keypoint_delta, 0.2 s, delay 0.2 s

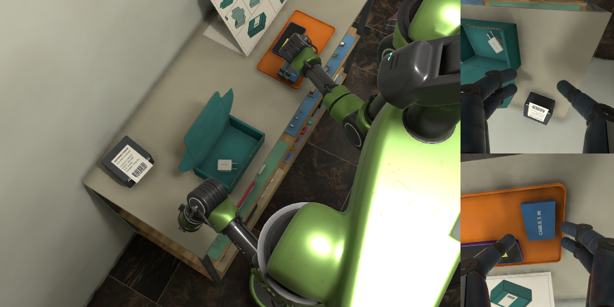R 140 1469 885, -15 98 9, -54 0 -84, 60, tips 0 -38 145, 12 38 146, -12 38 146. L -162 1344 354, -6 91 40, -57 30 -77, 53, tips 0 35 145, 12 -35 146, -12 -34 147. Base. Camera 2325, -4 93 36, 100 5 0

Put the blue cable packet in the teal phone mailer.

R504529506501500505498500496t500499500i500500501m500500501 L500500500497501497502499504t500500499i500500500m500499500 B500500500
